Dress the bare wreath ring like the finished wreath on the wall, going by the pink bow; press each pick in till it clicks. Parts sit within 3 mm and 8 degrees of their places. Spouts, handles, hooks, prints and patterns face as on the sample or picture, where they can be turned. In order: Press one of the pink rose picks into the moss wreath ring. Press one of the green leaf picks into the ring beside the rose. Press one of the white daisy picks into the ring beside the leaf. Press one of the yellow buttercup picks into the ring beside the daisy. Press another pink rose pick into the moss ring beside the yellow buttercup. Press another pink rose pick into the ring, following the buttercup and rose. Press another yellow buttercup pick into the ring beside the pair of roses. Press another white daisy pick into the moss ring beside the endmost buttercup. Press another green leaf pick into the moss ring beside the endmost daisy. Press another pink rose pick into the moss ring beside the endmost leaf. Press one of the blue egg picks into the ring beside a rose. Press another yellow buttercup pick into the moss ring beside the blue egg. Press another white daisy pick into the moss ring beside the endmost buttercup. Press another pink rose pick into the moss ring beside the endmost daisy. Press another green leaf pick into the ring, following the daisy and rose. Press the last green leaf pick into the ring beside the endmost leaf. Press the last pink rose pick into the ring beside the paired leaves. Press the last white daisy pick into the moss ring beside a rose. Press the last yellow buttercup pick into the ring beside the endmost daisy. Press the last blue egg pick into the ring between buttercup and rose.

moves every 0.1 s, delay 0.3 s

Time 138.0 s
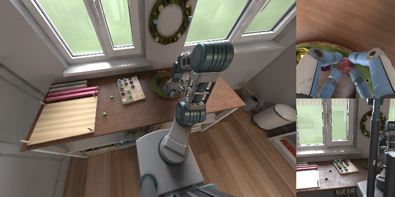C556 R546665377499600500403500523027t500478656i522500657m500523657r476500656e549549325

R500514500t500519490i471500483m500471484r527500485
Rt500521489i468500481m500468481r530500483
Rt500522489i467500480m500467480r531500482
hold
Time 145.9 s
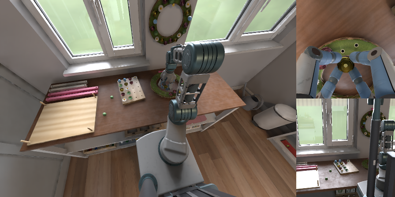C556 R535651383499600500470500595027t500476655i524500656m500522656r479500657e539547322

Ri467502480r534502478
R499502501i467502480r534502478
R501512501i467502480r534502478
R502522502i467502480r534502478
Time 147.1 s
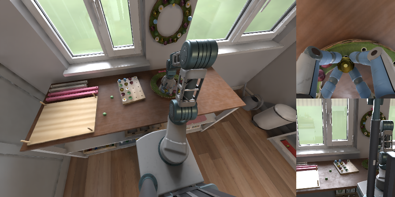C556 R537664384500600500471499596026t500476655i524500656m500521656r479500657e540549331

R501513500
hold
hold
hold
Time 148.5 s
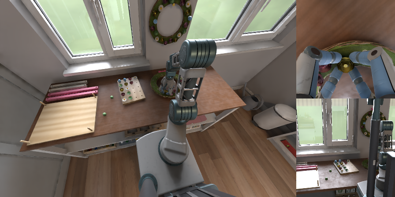C556 R537666384500600500471500596027t500476654i524500656m500522655r479500657e539550332

R499486501t500496500i505500500m500505500r495500500
R497477502500499500500t500485502i515500500m500516501r482500500
R492471505499497500500
R479474513500493500500t500491502i510500500r488500500
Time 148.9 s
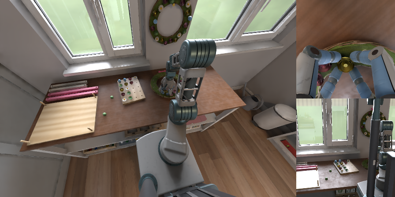C556 R537665384500600500471500596033t500473655i527500657m500524656r476500657e539549331

R465482522500489500500
R457491527499486500500i501500500r499500500
R456497528499485500500
R456500528500485500500
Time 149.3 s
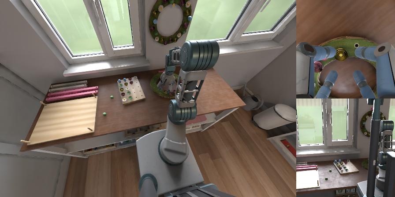C556 R530654388500600501464499593060t500459657i540500657m500539657r460500657e536549329

R455501528501485500500
R455501528501485500500
R456500528501485500500
R456500528501485501500
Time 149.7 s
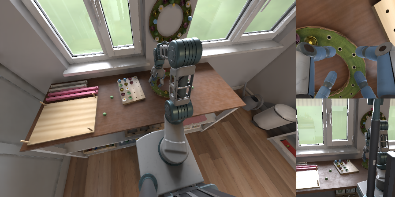C556 R512652400500600499445501583061t500460657i541500657m500540657r460500657e526553340

R456500528500485501500
R457500528500486500500
R456501529501486500500
R456502529501485501500
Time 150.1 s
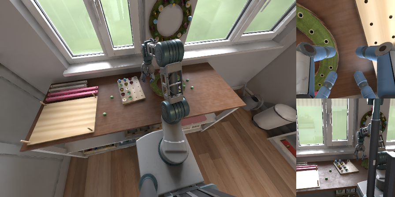C556 R493652412500600499428500569061t500460657i541500657m500540657r460500657e514561351

R458504527501486501500
R469508521501490500500
R480509513501493500500
R491506506
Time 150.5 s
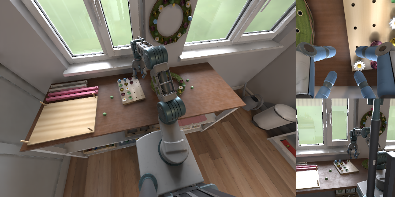C556 R474653424500600499414501552061t500460657i541500657m500540657r460500657e501576362

hold
hold
hold
hold
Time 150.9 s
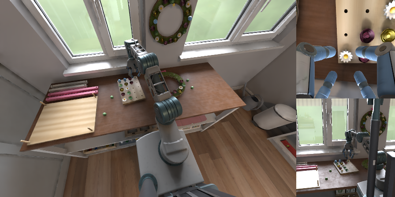C556 R467656429501600499410501544061t500460657i541500657m500540657r460500657e497582364

hold
R500512501t500504500i496500500m500496500r504500500
R500524501
R500526500t500504500r504500500
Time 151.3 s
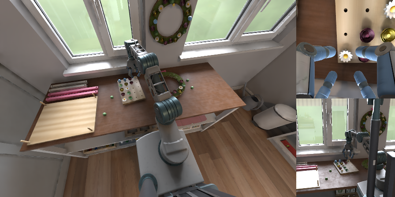C556 R467656429500600500410500544061t500460657i541500657m500540657r460500657e497582364

R500520500t500504500i496500500m500496500r504500500
R500512500t500504500m500496500r504500500
R500505500t500504500i497500500r504500500
Rt500504500i497500500m500496500r504500500
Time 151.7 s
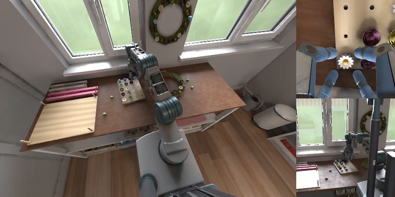C556 R467666429500600499410501544052t500465657i536500657m500536657r464500657e496585366

R500500500t500504500i497500500m500496500r504500500
Rt500504500i497500500r504500500
Rt500504500i497500500m500496500r504500500
Rt500504501i497500501m500496501r504500501
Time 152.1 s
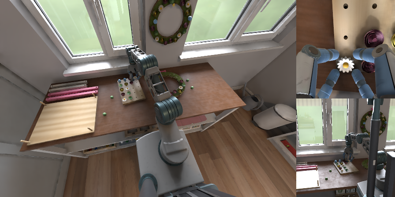C556 R467667429500600500410500544042t500470657i533500657m500531657r469500657e496585366

Rt500504501i497500501r504500501
Rt500505500i502500500m500496500r505500500
Rt500506500i503500500m500495500r506500500
Rt500501500m500497500r506500500
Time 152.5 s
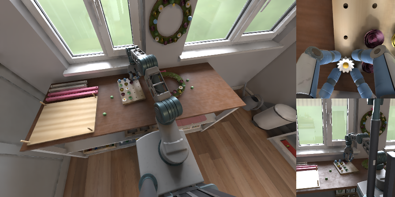C556 R467667429500600500410500544033t500475658i529500657m500527658r473500658e496586366

Rt500505497i491500497m500492496r508500496
Rt500514492i477500491m500478489r521500489
Rt500522487i466500483m500467480r531500480
Rt500523487i470500483m500465478r532500479
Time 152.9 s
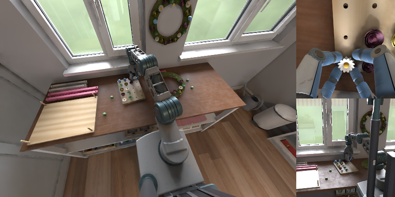C556 R467667429500600500410500544030t500477658i531500657m500525658r477500658e496585366

Rt500517491i478500489m500472484r525500485
R500498500t500515493i481500491m500475487r522500488
R500489499
R501478499
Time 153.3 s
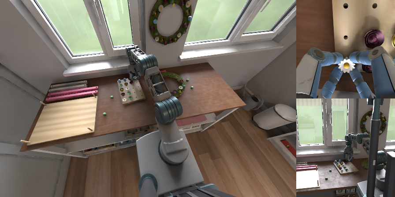C556 R467667429500600500410500544026t500479656i524500655m500524657r479500657e496586366

R505467496
R511462492500502500500
R522466483500504500500
R532474475500505500500t500517492i479500489m500473485r524500486
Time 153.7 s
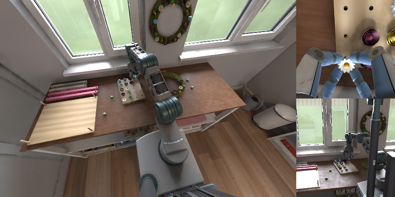C556 R468659428500600500410500544027t500479657i524500655m500524657r479500657e498581364

R540484470500506500500
R542493468499507500500t500519490i475500487m500470482r527500484
R543499467499507500500t500521489i472500485m500467480r530500481
R543500467499507500500t500522488i471500483m500466478r531500480
